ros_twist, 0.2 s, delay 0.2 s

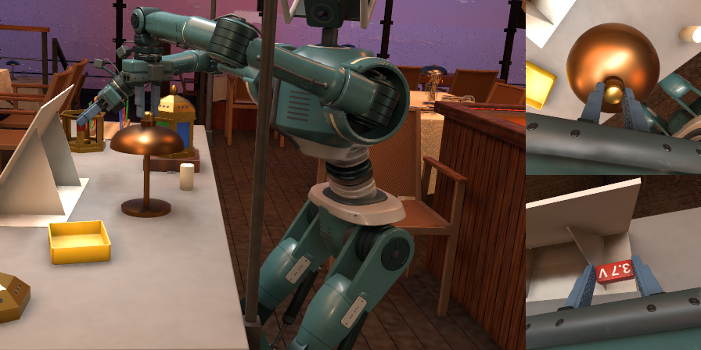R 524 -427 176, 72 -17 -67, -23 -97 0, 51. L 421 -142 242, -1 1 -100, -96 -27 1, 27. Base. Camera 816 1340 485, -42 -88 -24, -91 41 6

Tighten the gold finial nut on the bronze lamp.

right_twist: {linear: {x: 0.000, y: 0.000, z: 0.000}, angular: {x: 0.00, y: 0.00, z: 0.00}}
right_gripper: {position: 0.041}
left_twist: {linear: {x: 0.002, y: 0.000, z: -0.006}, angular: {x: -0.01, y: 0.00, z: -1.82}}
left_gripper: {position: 0.000}
cmd_vel: {linear: {x: 0.000, y: 0.000}, angular: {z: 0.00}}
